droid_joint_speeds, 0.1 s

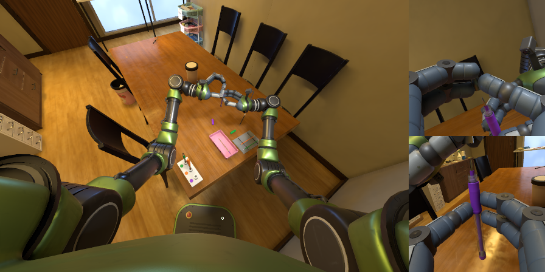R joints 6 30 78 98 -107 21, 676 -46 256, 46 89 1, 89 -46 -4, 5, tips 0 -12 145, 12 10 146, -12 10 146. L joints -3 36 80 88 -103 -4, 679 -46 333, 35 -91 20, -80 -40 -44, 0, tips 0 10 129, 12 -6 130, -12 -9 131. Torso joints 519. Base. Camera 105 6 741, 54 5 -84, 9 -100 0

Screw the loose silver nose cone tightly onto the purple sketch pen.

[0.00, 0.00, 0.00, 0.00, 0.00, 0.00, 1.00, 0.000, 0.000, 0.000, 0.000, 0.000, 0.000, 0.000, 0.000, 0.000, -0.01, -0.02, 0.00, -0.01, 0.01, -0.02, 1.00, 0.000, 0.000, 0.000, 0.000, 0.000, 0.000, 0.000, 0.000, 0.000, 0.000, 0.000, 0.000, 0.00]
